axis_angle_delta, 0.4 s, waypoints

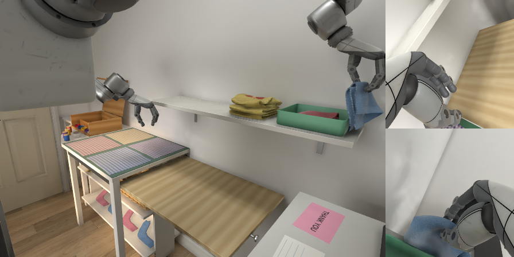R 766 -471 1242, 14 -9 -99, 1 -100 10, 6, tips 17 43 133, 25 65 135, 6 66 136, -11 61 131. L 532 304 1012, 18 0 -98, -76 64 -13, 31, tips 15 -27 135, 25 -74 135, 7 -74 135, -11 -75 132. Base. Camera -69 -563 1299, 70 66 -29, 69 -72 2

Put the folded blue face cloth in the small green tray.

right position: 0.0 11.2 -5.1; rotation: -0.93 0.35 -0.12 4.6; gripper: 0.0; thumb: 0.1 1.7 -0.7; index: -0.2 -1.2 -0.4; middle: 0.0 -0.6 -0.3; ring: 0.0 -0.1 0.0
left position: 0.0 0.0 0.0; gripper: 3.1; thumb: 0.0 0.0 0.0; index: 0.0 0.0 0.0; middle: 0.0 0.0 0.0
base: 0.0 0.0 0.0
